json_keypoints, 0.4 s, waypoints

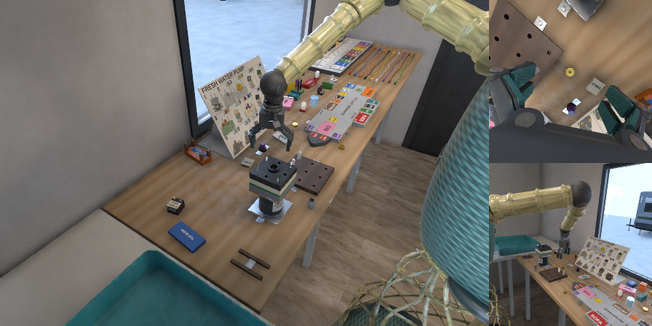R 686 -59 117, -1 0 -100, 87 50 -1, 112. Base. Camera 193 676 744, 50 -60 -63, -77 -64 0
{"arm": {"points": [687.2, -59.1, 237.2, 628.9, -91.6, 117.6, 743.6, -26.1, 116.8]}, "base": [0.0, 0.0, 0.000]}

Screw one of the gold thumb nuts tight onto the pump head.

{"arm": {"points": [688.9, -62.2, 206.8, 634.2, -100.4, 87.2, 741.7, -23.8, 86.4]}}
